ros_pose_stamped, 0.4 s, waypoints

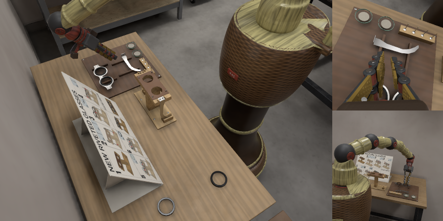R 566 -411 79, -59 4 -80, -21 95 21, 13. Base. Camera 860 465 858, -34 -49 -80, -83 56 1
pose: {position: {x: 0.5662, y: -0.4112, z: 0.0791}, orientation: {x: 0.136, y: -0.940, z: -0.068, w: 0.306}}
gripper: {position: 0.0130}
base: {forward: 0.0000, left: 0.0000, turn_left: 0.000}

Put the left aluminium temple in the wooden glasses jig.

pose: {position: {x: 0.5370, y: -0.4573, z: 0.0576}, orientation: {x: -0.029, y: -0.947, z: -0.008, w: 0.321}}
base: {forward: 0.0000, left: 0.0002, turn_left: 0.000}
